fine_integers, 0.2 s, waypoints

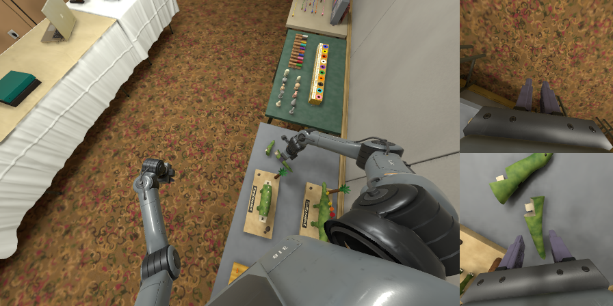R 285 -515 48, -1 0 -100, 1 -100 0, 51. L 530 133 170, 0 0 -100, 87 -50 0, 20. Base. Camera 206 -31 995, 30 -20 -93, -56 -83 0
28453,-51509,4809,31382,129,-98,5067,53023,13267,17047,27201,15673,6,1974,0,0,0

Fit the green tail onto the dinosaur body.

28423,-51556,2429,31376,120,-86,5067,53025,13264,17051,27264,15547,7,1974,-17,29,1
